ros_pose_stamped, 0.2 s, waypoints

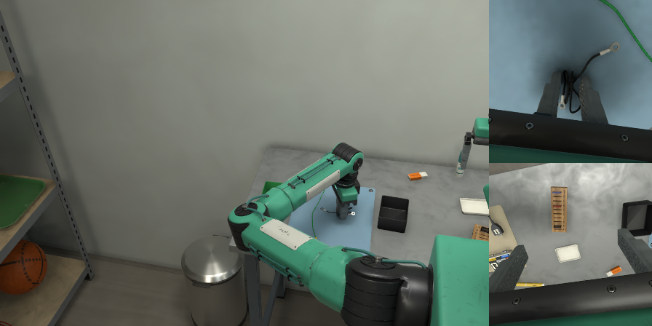R 547 3 311, 0 0 -100, 0 100 0, 110. L 635 349 14, 0 1 -100, 91 41 1, 23. Camera -522 286 1093, 76 24 -61, 26 -96 -6
right_pose: {position: {x: 0.5471, y: 0.0025, z: 0.3109}, orientation: {x: 0.000, y: -1.000, z: 0.001, w: 0.001}}
right_gripper: {position: 0.1100}
left_pose: {position: {x: 0.6346, y: 0.3493, z: 0.0142}, orientation: {x: -0.544, y: -0.839, z: -0.005, w: 0.001}}
left_gripper: {position: 0.0230}

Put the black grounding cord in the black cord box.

right_pose: {position: {x: 0.5472, y: 0.0024, z: 0.3109}, orientation: {x: 0.000, y: -1.000, z: 0.000, w: 0.000}}
left_pose: {position: {x: 0.6354, y: 0.3491, z: 0.0149}, orientation: {x: -0.544, y: -0.839, z: -0.004, w: 0.001}}
left_gripper: {position: 0.0000}
